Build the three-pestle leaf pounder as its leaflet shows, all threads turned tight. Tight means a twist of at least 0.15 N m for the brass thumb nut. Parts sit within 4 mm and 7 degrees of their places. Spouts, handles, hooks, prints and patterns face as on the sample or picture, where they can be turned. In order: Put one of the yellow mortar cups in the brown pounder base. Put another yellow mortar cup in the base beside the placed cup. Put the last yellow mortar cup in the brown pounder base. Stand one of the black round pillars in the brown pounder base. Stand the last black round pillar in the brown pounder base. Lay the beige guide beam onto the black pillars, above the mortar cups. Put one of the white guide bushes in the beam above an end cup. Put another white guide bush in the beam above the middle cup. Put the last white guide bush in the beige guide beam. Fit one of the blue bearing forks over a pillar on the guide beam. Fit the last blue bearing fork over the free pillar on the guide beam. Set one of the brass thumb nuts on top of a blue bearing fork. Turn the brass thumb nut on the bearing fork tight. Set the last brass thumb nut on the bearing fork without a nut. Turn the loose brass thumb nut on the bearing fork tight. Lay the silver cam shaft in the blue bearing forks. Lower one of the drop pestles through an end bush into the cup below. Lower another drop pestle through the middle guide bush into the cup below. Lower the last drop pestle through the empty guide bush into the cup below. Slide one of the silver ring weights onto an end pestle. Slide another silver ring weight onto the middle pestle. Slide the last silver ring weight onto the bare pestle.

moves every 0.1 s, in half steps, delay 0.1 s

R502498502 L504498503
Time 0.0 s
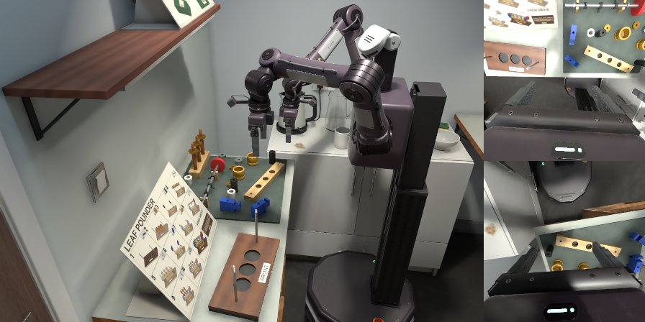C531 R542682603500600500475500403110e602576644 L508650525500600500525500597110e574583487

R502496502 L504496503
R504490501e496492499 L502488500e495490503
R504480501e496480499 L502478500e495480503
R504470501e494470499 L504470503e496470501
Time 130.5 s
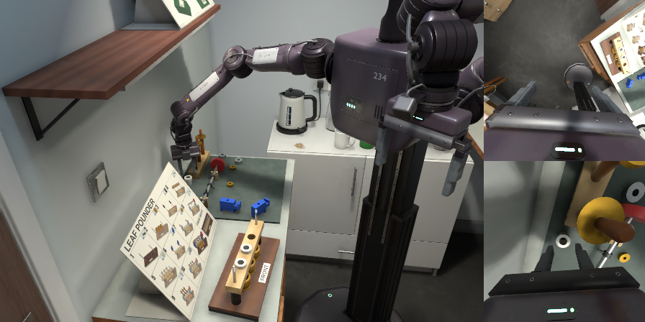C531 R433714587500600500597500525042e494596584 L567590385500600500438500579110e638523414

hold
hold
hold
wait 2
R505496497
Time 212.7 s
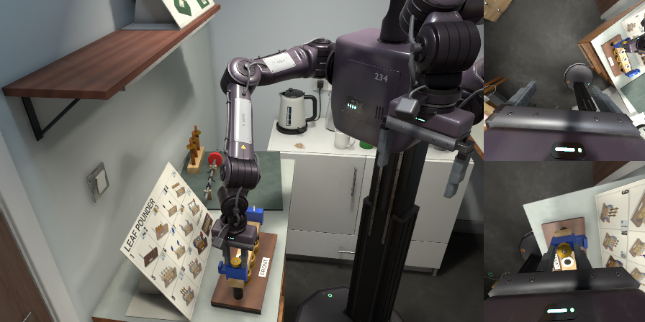C531 R487692436499600501402499520037e495583500 L567590385500600500438500579110e638523414

R500498502500390500500e501500494
R501500504500390498500e503504494
R501498504500396498500e501504496
R500498502498424500500
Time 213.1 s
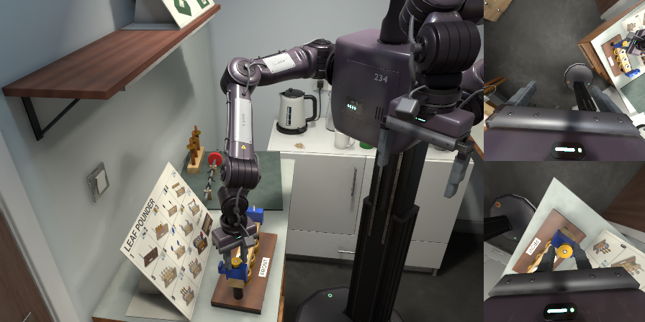C531 R487692436500600500419500442037e495583500 L567590385500600500438500579110e638523415

R501500504500454500500
R501498504500478500500
hold
hold
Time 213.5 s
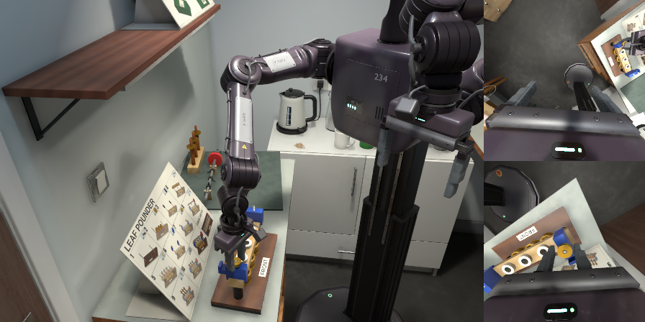C531 R487692436500600500441500419037e496581500 L567590385500600500438500579110e638523415

R500498502500502500487
hold
hold
R501498504
hold
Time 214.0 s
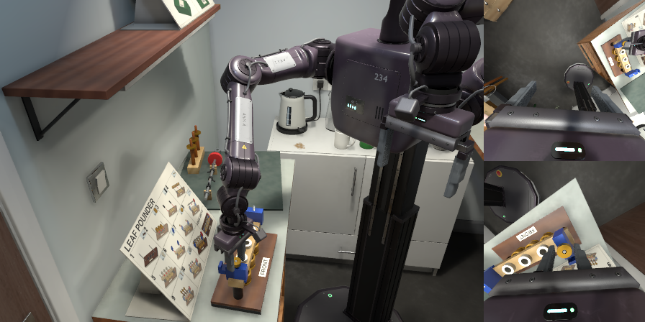C531 R487692436500600500440500420037e496581500 L567590385500600500438500579110e638523415

hold
hold
hold
R501498504500514500500
R501498504500532500500
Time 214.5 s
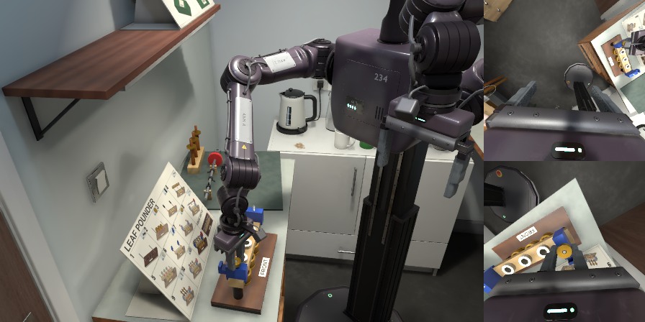C531 R487692436500600500440500420028e496581500 L567590385500600500438500579110e638523415

R501498504498564500500
R501498504500594500500
R501498504500606500500
R501498504500608502500
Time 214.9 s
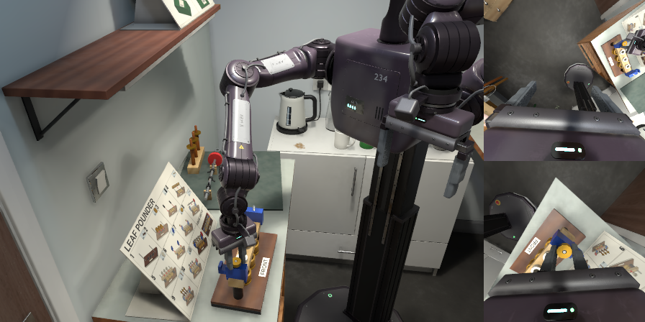C531 R487692436500600500410500456028e495585501 L567590385500600500438500579110e638523415

R501498504500610502500
R501498504500610500500
R501498504500608500500
R501498504500608502500
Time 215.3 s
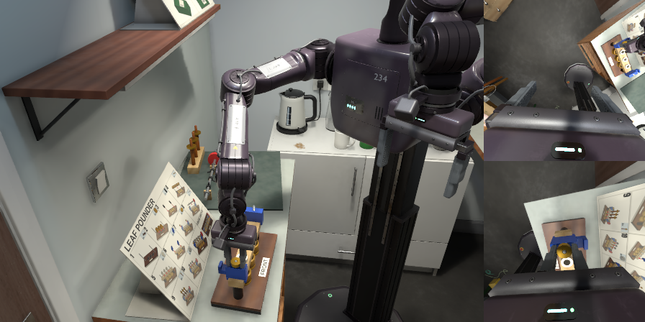C531 R487692436500600500407500536028e493592504 L567590385500600500438500579110e638523415

R501498504500608500500
R501498504500608500500
R501498504502608500500
R501498504502610500500
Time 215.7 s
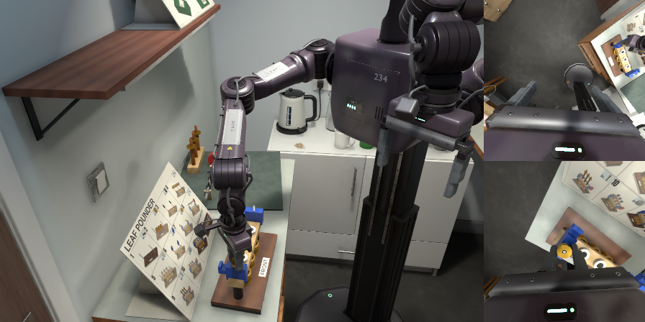C531 R487692436500600500463500593028e493598506 L567590385500600500438500579110e638523415

R501498504500608500500
R501498504500608500500e505506495
R501498504502610500500e507500491
R501498504500608500500e503498492
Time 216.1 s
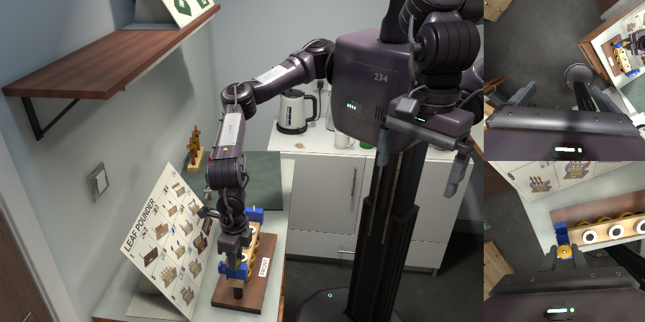C531 R487692436500600500544500590028e493602507 L567590385500600500438500578110e638523414

R501498504500608500500
R501498504500608500500e503500492
R501498504500610500500
R501498504500610500500e505504493
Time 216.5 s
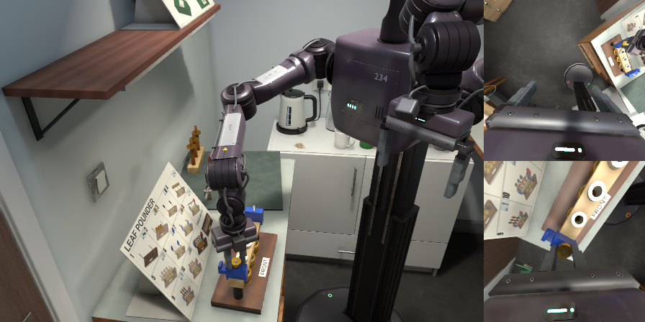C531 R487692436500600500596500528028e493602507 L567590385500600500438500579110e638523414

R501498504500608500500e505502495
R501498504500608500500e503498492
R501498504500610500500
R501498504500604500500
